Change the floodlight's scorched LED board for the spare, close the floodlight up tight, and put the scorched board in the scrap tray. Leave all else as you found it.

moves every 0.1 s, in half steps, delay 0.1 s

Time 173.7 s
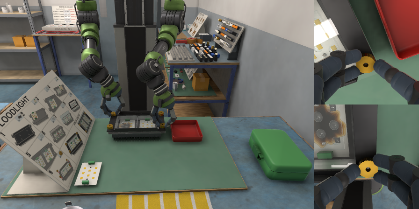C530 R454623450499600499403499478015t500484645i512516646m488515646e418534524 L511623427499600500593501464015t500517645i512485646m488485646e521532508

R500498502502360500500 L499498504502358498500
R500498502502360500500 L499498504502360500500
R500498502502360500500 L497498504502360500500
R500498502502360500500 L497498504502358500500
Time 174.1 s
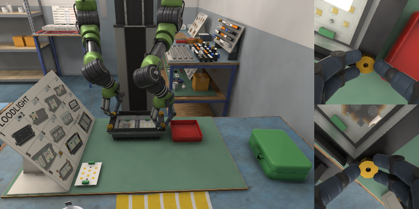C530 R454623450500600499453499412015t500484645i512516646m488515646e422533511 L511623428500600499588501547015t500517645i512485646m488485646e518527493

R500498500500358500500 L497498504502358500500
R500498500500358500500 L497498504502358500500
R500498500500358502500 L497498504502360502500
R502498500500360502500 L498498502500360502500
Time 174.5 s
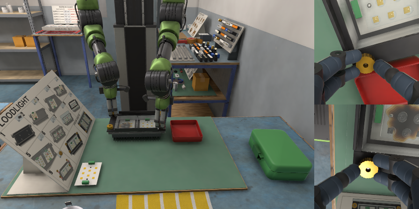C530 R454623450501600500535500406015t500484645i512516646m488515646e426532506 L511623428501600499522501597015t500517645i512485646m488485646e520523484

R502498500500360502500 L498498502500360502500
R502498500500358500500 L498498502500360500500
R502498502498358500500 L498498502500360502500
R502498502498358500500 L498498502500360502500
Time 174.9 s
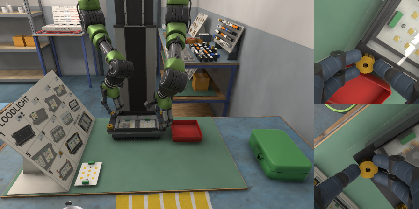C530 R453623450500600501593500465015t500484645i512516646m488515646e427533510 L510623428501600500441501581015t500517645i512485646m488485646e526526490

R502498502498358500500 L500498502500360502500
R502498502498356500500 L500498502500360502500
R502498502498356500500 L500498502498360500500
R502498502498358500500 L500500502498360500500
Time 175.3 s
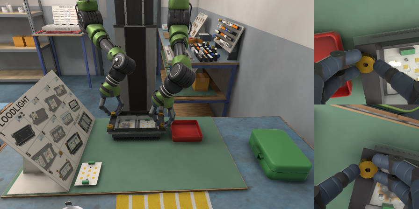C530 R454623450500600501588499547015t500483645i512516646m488515646e420534521 L510623427501600501400501509015t500517645i512485646m488485646e528531505

R501498504496364499500 L500500502498364500500
R501498504496376497500 L502498502498376502500
R501498504498386498500 L501500504498390500500
R501498504498414498500 L500500502498416500500
